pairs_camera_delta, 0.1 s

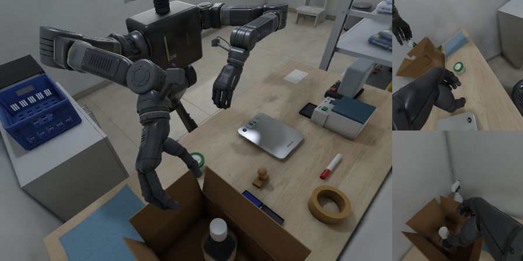R -23 109 421, 62 75 22, -56 63 -53, 62, tips 15 8 124, 21 85 126, 4 85 125, -13 86 122, -27 88 109. L 99 -111 820, 9 69 71, 62 -60 50, 31, tips 15 -24 124, 21 -70 125, 4 -70 125, -13 -70 122, -27 -72 109. Camera 1596, -9 -69 -71

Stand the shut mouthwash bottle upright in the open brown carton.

R: position x=-5 y=-7 z=-5 rotation rx=+0.1 ry=-0.1 rz=+0.1 grip=+1 thumb thumb_x=+0 thumb_y=-1 thumb_z=+0 index index_x=+0 index_y=+0 index_z=+0 middle middle_x=+0 middle_y=+1 middle_z=+0 ring ring_x=+0 ring_y=+0 ring_z=+0 little little_x=+0 little_y=+0 little_z=+0 | L: position x=+1 y=+0 z=+0 rotation rx=+0.1 ry=+0.0 rz=+0.0 grip=-1 thumb thumb_x=+0 thumb_y=+0 thumb_z=+0 index index_x=+0 index_y=+0 index_z=+0 middle middle_x=+0 middle_y=+0 middle_z=+0 ring ring_x=+0 ring_y=+0 ring_z=+0 little little_x=+0 little_y=+0 little_z=+0
